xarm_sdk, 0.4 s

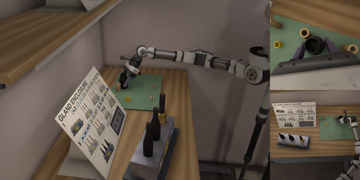R 953 -89 43, 45 35 -82, 60 -80 0, 66. Base. Camera 563 1127 708, 22 -84 -49, -97 -24 -1
arm.set_servo_cartesian([953.0, -89.2, 42.7, -179.7, -35.0, 37.0])
arm.set_gripper_position(510)
base.move(0.0, 0.0, 0.0)

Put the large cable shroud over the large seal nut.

arm.set_servo_cartesian([952.9, -89.3, 43.1, -179.9, -34.9, 37.1])
arm.set_gripper_position(201)
